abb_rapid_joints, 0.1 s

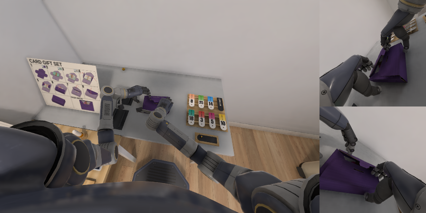R joints -19 22 -44 82 -38 -81 75, 484 55 33, 32 -5 -95, 93 -20 32, 61, tips 15 9 124, 21 85 126, 4 86 125, -12 85 121, -27 87 109. L joints 32 20 -13 78 65 -79 -76, 527 193 42, 25 -35 -90, -53 73 -43, 60, tips 15 -9 124, 21 -85 126, 4 -84 125, -12 -85 122, -28 -87 109. Torso joints 556. Base. Head 10 57. Camera 101 13 643, 53 9 -84, 17 -98 0
T_ROB_R: MoveAbsJ [-18.8,22.0,-43.9,82.0,-38.2,-81.3,75.2], vmax, fine, tool0;
T_ROB_R: g_MoveTo 60.7;
T_ROB_R: Set_thumb [15.4,9.5,123.7];
T_ROB_R: Set_index [20.9,84.6,125.8];
T_ROB_R: Set_middle [4.2,85.8,125.3];
T_ROB_R: Set_ring [-12.2,84.8,121.2];
T_ROB_R: Set_little [-27.5,87.5,109.0];
T_ROB_L: MoveAbsJ [32.3,19.5,-12.8,77.6,64.6,-78.9,-76.4], vmax, fine, tool0;
T_ROB_L: g_MoveTo 60.4;
T_ROB_L: Set_thumb [15.3,-9.2,124.5];
T_ROB_L: Set_index [20.9,-84.9,125.7];
T_ROB_L: Set_middle [3.8,-84.2,125.2];
T_ROB_L: Set_ring [-12.4,-85.5,121.6];
T_ROB_L: Set_little [-27.5,-87.1,109.3];
Set_torso [555.5];
Set_base [0.0,0.0,0.0];
Set_head [10.0,57.1];

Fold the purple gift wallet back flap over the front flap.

T_ROB_R: MoveAbsJ [-18.8,21.7,-43.9,82.1,-38.1,-81.4,75.2], vmax, fine, tool0;
T_ROB_R: g_MoveTo 58.6;
T_ROB_R: Set_thumb [15.9,10.0,123.5];
T_ROB_R: Set_index [21.0,84.9,125.8];
T_ROB_R: Set_middle [4.2,82.8,125.3];
T_ROB_R: Set_ring [-12.2,85.0,121.2];
T_ROB_R: Set_little [-27.4,87.1,108.7];
T_ROB_L: MoveAbsJ [32.2,17.4,-12.7,79.1,63.9,-76.1,-78.5], vmax, fine, tool0;
T_ROB_L: g_MoveTo 59.9;
T_ROB_L: Set_thumb [14.8,-9.5,124.5];
T_ROB_L: Set_index [20.9,-83.8,124.7];
T_ROB_L: Set_middle [4.6,-84.5,125.2];
T_ROB_L: Set_ring [-12.4,-85.9,121.6];
T_ROB_L: Set_little [-27.3,-86.9,109.3];
